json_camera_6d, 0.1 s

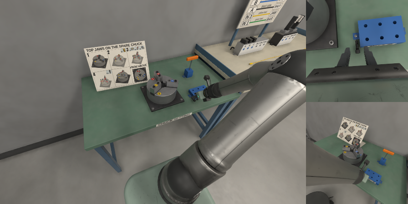R 294 -37 850, -20 12 97, 94 -26 22, 36. Camera 1487, 0 -64 -77
{"arm": {"position": [0.294, -0.037, 0.850], "rotation": [-0.283, -0.957, 0.058, 0.939, -0.264, 0.220], "gripper": 0.036}}

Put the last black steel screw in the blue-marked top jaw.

{"arm": {"position": [0.294, -0.034, 0.855], "rotation": [-0.296, -0.954, 0.055, 0.933, -0.276, 0.231], "gripper": 0.036}}
